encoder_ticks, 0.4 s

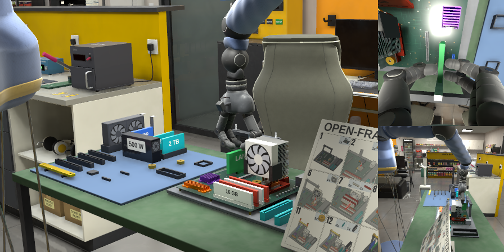R joints 88 64 -114 104 -67 -9 66, 641 -507 100, -2 -4 -100, 46 89 -4, 14, tips 0 -19 160, 15 17 160, -15 17 161. Torso joints 920. Base. Camera -961 -948 577, 91 34 -24, 34 -94 -4
3045,2781,748,3235,1290,1949,2798,14,0,-19,160,15,17,160,-15,17,161,920,0,0,2048

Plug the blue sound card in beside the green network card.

3047,2783,750,3236,1287,1951,2798,18,0,-22,160,15,19,160,-15,19,160,919,0,0,2048
